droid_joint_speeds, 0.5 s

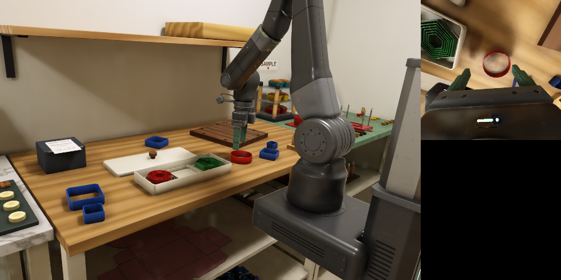R joints -1 26 113 1 42 -29, 402 -58 934, 0 1 -100, 49 -87 -1, 96. Torso joints 471. Base. Camera -310 741 1270, 70 -65 -30, -66 -75 6

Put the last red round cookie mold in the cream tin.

[0.09, 0.10, 0.01, 0.00, -0.12, -0.09, 0.13, 0.000, 0.000, 0.000, 0.000]
